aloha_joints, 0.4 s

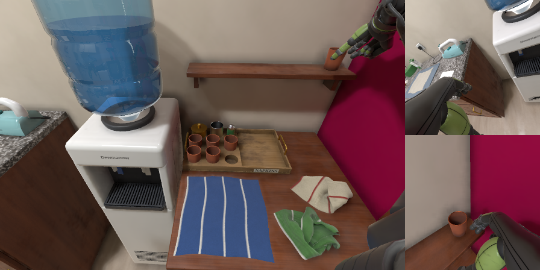R joints 98 82 -54 75 -133 92 -101, 427 -704 392, 57 0 -82, -2 -100 -2, 72, tips 15 3 124, 23 90 125, 7 91 125, -10 40 66, -21 39 60. L joints 64 62 -31 125 69 -103 47, 427 282 256, 0 0 -100, -100 0 0, 96, tips 15 12 123, 21 -106 124, 4 -106 125, -13 -107 122, -28 -104 102. Torso joints 373. Base. Head -28 38. Camera 97 -42 554, 69 -37 -62, -47 -88 0
[1.111, 1.081, -0.536, 2.188, 1.201, -1.803, 0.814, 1.00, 0.015, 0.012, 0.123, 0.021, -0.106, 0.124, 0.004, -0.106, 0.125, -0.013, -0.107, 0.122, -0.028, -0.104, 0.102, 1.718, 1.437, -0.944, 1.302, -2.315, 1.608, -1.768, 0.75, 0.015, 0.003, 0.124, 0.023, 0.090, 0.125, 0.007, 0.091, 0.125, -0.010, 0.040, 0.066, -0.021, 0.039, 0.060, 0.373, 0.000, 0.000, 0.000, -0.488, 0.665]

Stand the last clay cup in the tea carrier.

[1.108, 1.082, -0.536, 2.189, 1.200, -1.801, 0.814, 1.00, 0.015, 0.012, 0.123, 0.021, -0.106, 0.124, 0.004, -0.106, 0.125, -0.013, -0.107, 0.122, -0.028, -0.104, 0.102, 1.885, 1.238, -0.972, 0.915, -2.530, 1.559, -1.931, 0.75, 0.015, 0.003, 0.124, 0.023, 0.090, 0.125, 0.007, 0.091, 0.125, -0.010, 0.040, 0.066, -0.021, 0.039, 0.060, 0.374, 0.000, 0.000, 0.000, -0.488, 0.666]
